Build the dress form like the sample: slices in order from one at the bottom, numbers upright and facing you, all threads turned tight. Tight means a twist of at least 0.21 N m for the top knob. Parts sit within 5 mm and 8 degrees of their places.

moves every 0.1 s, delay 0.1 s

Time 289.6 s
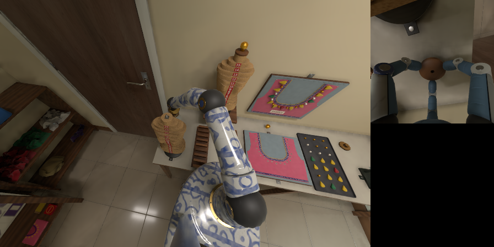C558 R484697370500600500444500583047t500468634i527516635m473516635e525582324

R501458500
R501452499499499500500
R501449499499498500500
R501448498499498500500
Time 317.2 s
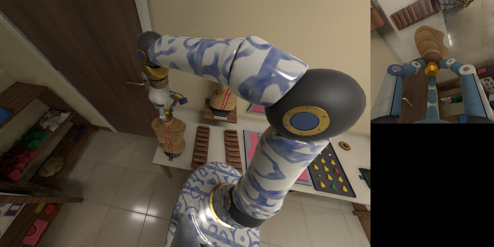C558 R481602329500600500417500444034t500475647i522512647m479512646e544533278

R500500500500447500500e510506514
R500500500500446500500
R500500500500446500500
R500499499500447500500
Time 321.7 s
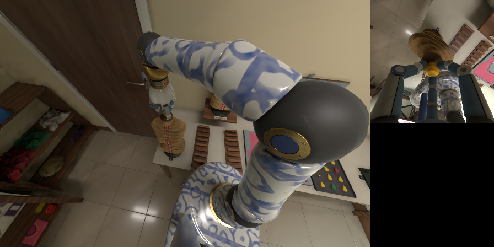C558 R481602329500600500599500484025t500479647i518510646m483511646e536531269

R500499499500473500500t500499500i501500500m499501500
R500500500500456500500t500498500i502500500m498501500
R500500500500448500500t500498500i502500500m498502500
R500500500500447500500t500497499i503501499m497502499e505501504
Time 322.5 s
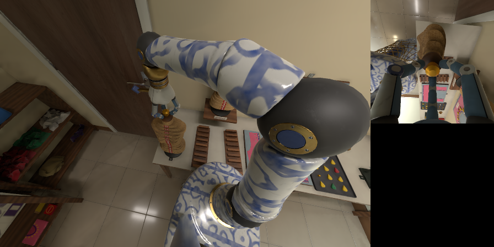C558 R481602329500600500551500586034t500474647i522512646m479513646e538531271

R500499500500447500500t500501500
R500499500500446500500
R500500500500446500500
R501500500500446500500
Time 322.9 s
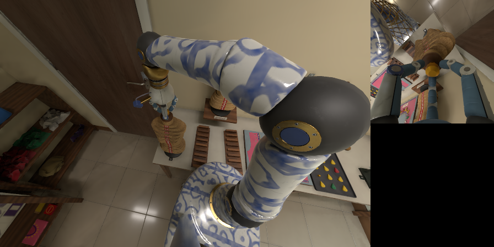C558 R481602329500600500473500596035t500474647i522513646m478513647e539531272

R500500500500446500500
R500500500500447499500
R500500500500447499500
R500500500500446500500e507502507
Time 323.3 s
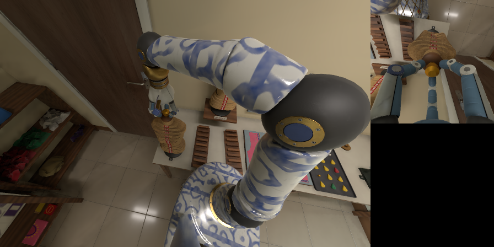C558 R481602329501600500407500537035t500475647i522513646m478513647e540532274

R500499500500446500500
R501499500500447500500
R500500500500447500500
R500500500500447500500
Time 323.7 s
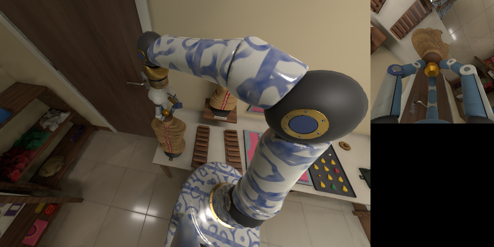C558 R481602329500600500405500468035t500475647i522513646m478513647e543532276

R500500500500446500500
R500500500500446500500
R500500499500447500500e510506514
R500500499500447500500
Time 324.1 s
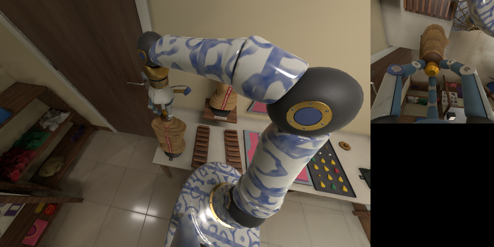C558 R481602329500600500459500409035t500475647i522513646m478513647e546534280

R500500500500447500500
R500500500500450500500
R500500500500469500500
R500500500500489500500
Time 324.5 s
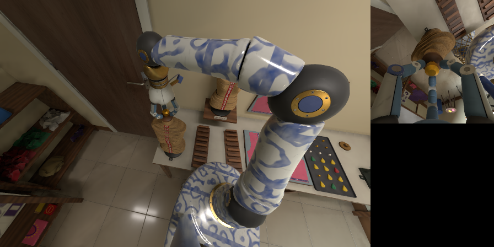C558 R481602329500600500535500406035t500475647i522513646m478513647e550537287

hold
hold
R500500499500504500500t500504500i499499501m503498500
R500500499500509500500t500506500i497497501m505497500
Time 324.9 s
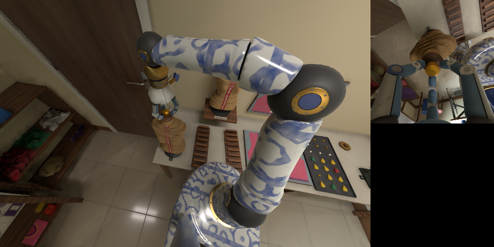C558 R481602329500600500544500410035t500475647i522513646m478513647e551538288

R500500500500526500500t500506500i496497500
R501500500500545500500t500501500i495497500m505497500
R501499499500552500500t500500499i498499500m505497500
R501499499500553500500t500505498i496498498m503498498
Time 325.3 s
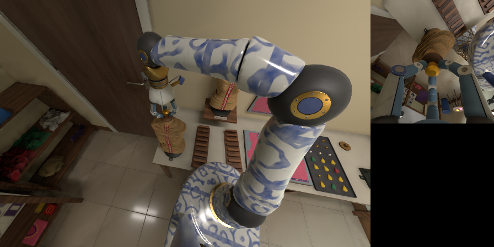C558 R481602329500600500507500400027t500478648i519511647m482511647e549535284

R500499500500554500500t500511496i493496496m506495496
R500500501500554500500t500514495i489494494m509492494
R500499500500553500500m510491494
R500499499500553500500i490493495
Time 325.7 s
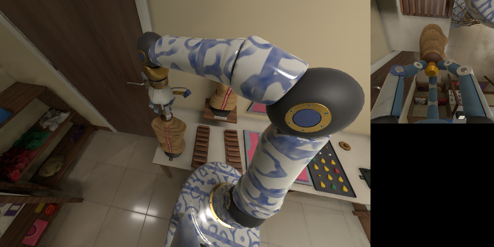C558 R481602329500600500432500427025t500479647i517510646m484511647e544533278

R500499499500554500500
R501499499500554500500
R501499499500553500500
R501499499500553500500
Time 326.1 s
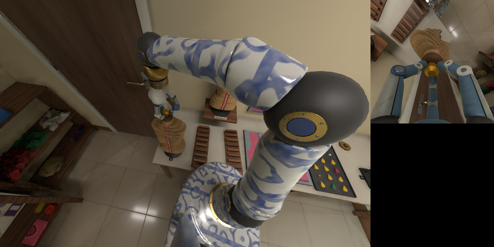C558 R481602329500600500400500499025t500479647i517511646m483511647e541532275

R501499499500554500500
R500499499500554500500i492492496m510489494
R500499499500554500500
R501499499500553501500
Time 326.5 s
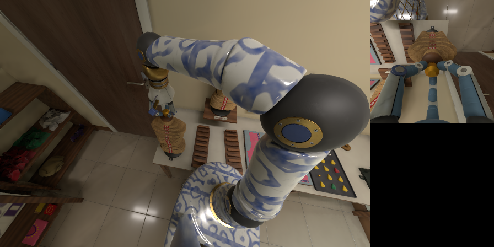C558 R481602329501600500431500572025t500480647i517511646m483512647e539531273

R500499499500553501500
R500499499500553500500
R500499499500553500500
R500499499500554500500
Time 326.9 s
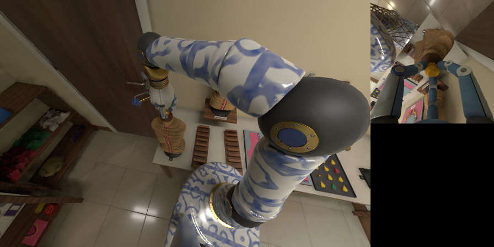C558 R481602329500600500505500600025t500480647i517511646m483512647e538531271

R500499499500554500500
R500499499500553500500
R500499499500553500500
R500499499500554500500
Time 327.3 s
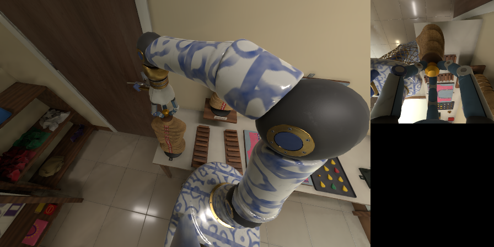C558 R481602329500600500576500565025t500480647i517511647m483512647e537531270

R500499499500554500500
R500499499500550500500
R500499499500530500500
R500499499500511500500
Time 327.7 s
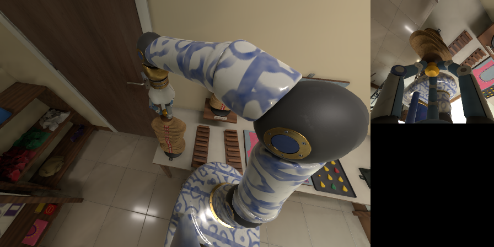C558 R481602329500600500600500491025t500479647i517510647m484512647e536531269

hold
hold
R500499499500496500500t500508497i493494497m507492496
R500499499500490500500t500503499i498498499m502497499
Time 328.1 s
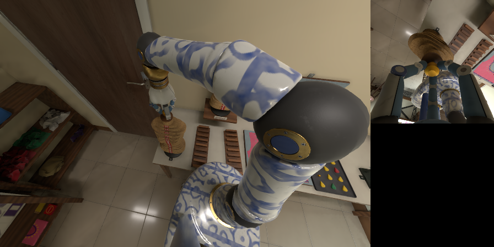C558 R481602329500600500598500481025t500479647i518510647m484512647e536531269

R500499499500473500500t500499500i501500500m500501500
R500499499500456500500t500499500i501500500m499501500
R500500500500448500500t500498500i502500500m498501500
R500500500500446500500t500498500i502500500m498501500
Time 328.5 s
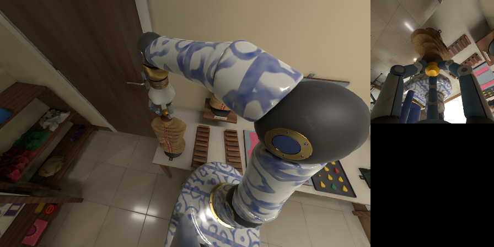C558 R481602328500600500598500520028t500478648i519512647m483512647e536531270

R500500500500446500500t500496500i503501500m497502500e505500505
R500500500500446500500
R500500500500446500500i501501499
R500500500500447500500t500500499m498500499
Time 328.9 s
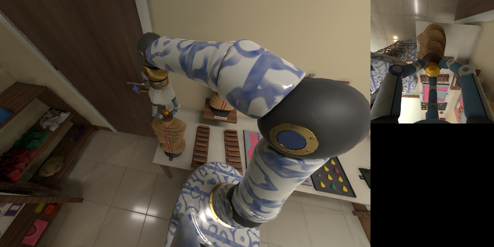C558 R481602329500600500543500590035t500474648i522513647m480514647e538531271

R500499500500447500500
R500499500500447500500m499499500
R500500500500446499500
R501500500500446499500
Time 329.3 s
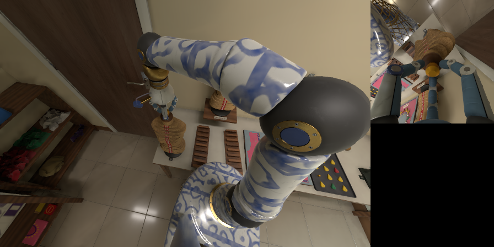C558 R481602328500600500474500597035t500474647i522513646m479514646e539531272

R500500500500446500500
R500500500500446500500
R500500500500446500500
R500500500500446500500
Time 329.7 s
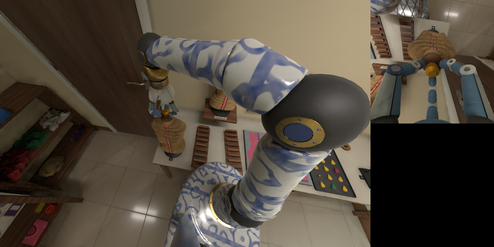C558 R481602329500600500412500547035t500474647i522513646m478513647e540531274

R500500500500446500500
R500499500500447500500e507503509
R500499500500447500500
R501500500500446500500
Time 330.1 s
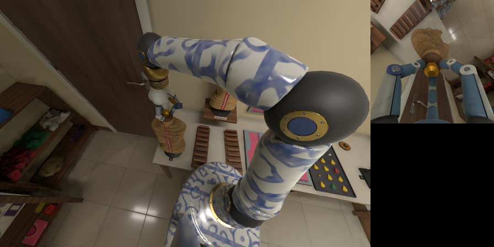C558 R481602329500600500405500468035t500474647i522513646m478513647e542532276

R500500499500446500500
R500500500500446500500
R500500500500447500500
R500500500501447500500
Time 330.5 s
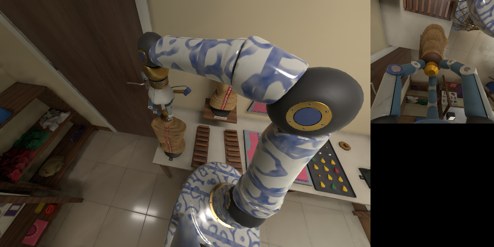C558 R481602329500600499459500409035t500474647i522513646m478513647e546534280

R500500500501446500500e512508517
R500500500500450500500
R501500500500469500500
R500500499500490500500
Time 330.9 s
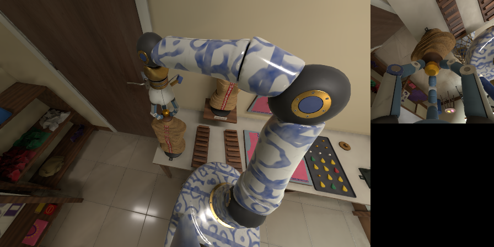C558 R481602329500600500542500409035t500474647i522513646m478513647e551537287

hold
hold
R501499502500503500500t500503500i498499500m502498500
R501499502500509500500t500505500i497498500m504497500
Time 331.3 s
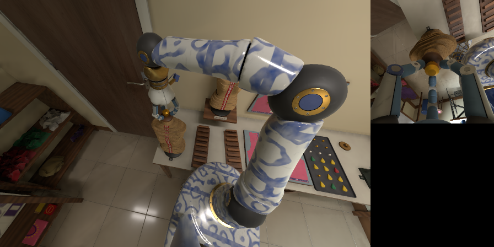C558 R481602328500600500545500411035t500474647i522513646m478513647e551537288

R500500501500527500500t500505500m504497500
R500500500500544500500t500505500i497498500m505497500
R500500499500552500500t500503500i497498500m500500499
R500500500500554500500t500502499i499499499m502498498
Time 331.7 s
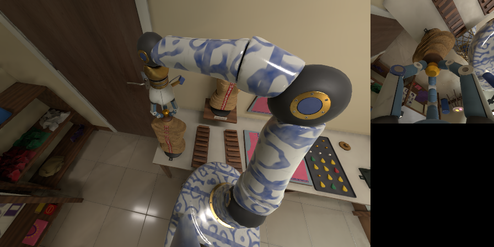C558 R481602329500600500498500400027t500479647i519511647m482511647e547535283

R500499500500554500500t500505498i495497498m506496497
R500499500500553500500t500508496i491496495m511493495
R500500500500553500500t500509496i488495495m511493495
R501499499500553500500t500509496
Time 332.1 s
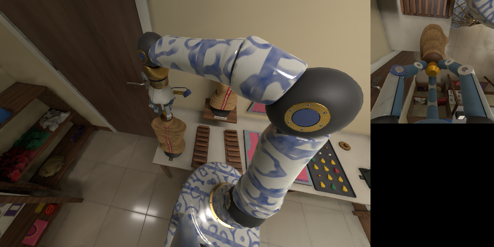C558 R481602329500600500433500426026t500479647i519510646m483511646e544533279

R501499499500554500500
R500499500500554500500
R500499500500554500500
R500499500500553500500
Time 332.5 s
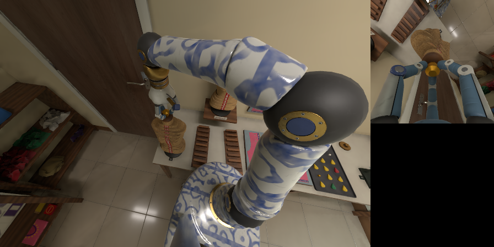C558 R481602329500600500400500499025t500480646i519510646m483510646e541532275

R500499500500554500500
R500499500500554500500
R500499500500554500500
R500499500500553500500
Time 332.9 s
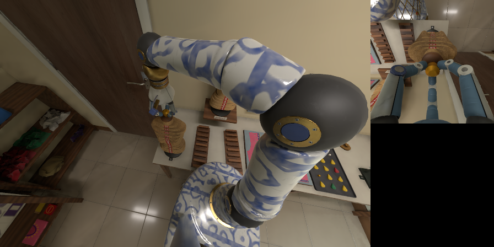C558 R481602329501600500430501572025t500480646i519510646m483510646e539531273

R500499500500554501500
R500499500500554500500
R500499500500553500500
R500499501500553500500
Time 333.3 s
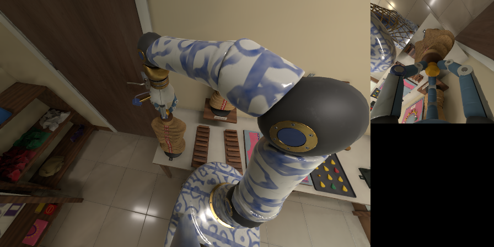C558 R481602329500600500505500600025t500480646i519510646m483510646e538531272

R500499500500554500500
R500499501500554500500
R500499501501554500500
R500499501501554500500
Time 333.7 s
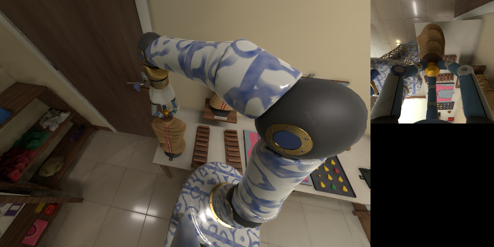C558 R481602329500600499576500565025t500480647i518510646m482510646e536531271

R500499500500554500500i490497496m510493496
R501499501500550500500
R501499501500531500500
hold
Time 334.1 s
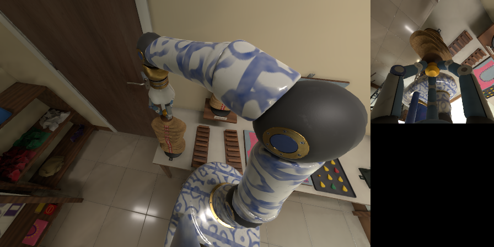C558 R481602329500600500600500491025t500480646i518510646m482510647e536531270

R501499500500502500500
hold
hold
R501499500501496500500t500507497i493496497m508496497
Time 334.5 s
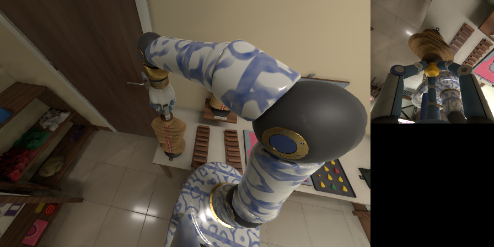C558 R481602329500600499598500481025t500480647i518511646m482509647e535531270

R501499501500490500500t500502499i498499499m503499499
R501499501500473500500t500499500i501500500m500501500
R500500501500456500500t500499500i501501500m499501500
R500500500500448500500t500498500i502501500m499502500
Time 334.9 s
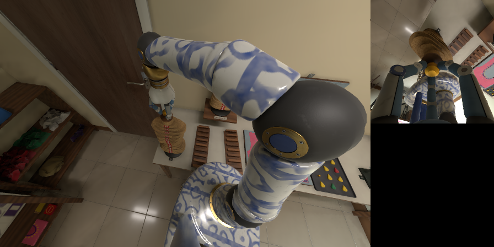C558 R481602329500600500600500501027t500478647i518511646m480509647e536531270

R500500500500446500500t500498500i503501500m499502500
R501500500500446500500t500498500i502501500m499502500
R501500500500446500500e505501504
R500500500500447500500m499501500
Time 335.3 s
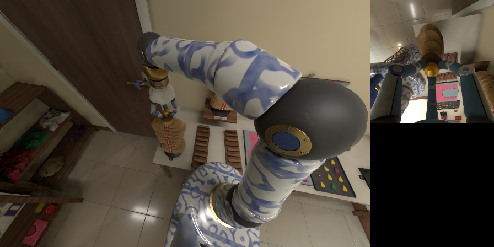C558 R481602329500600500568500573032t500476647i520512646m479511647e536531271

R500500500500447500500i501500500
R500499499500446500500
R500499500500446500500t500499500
R500500500500447500500
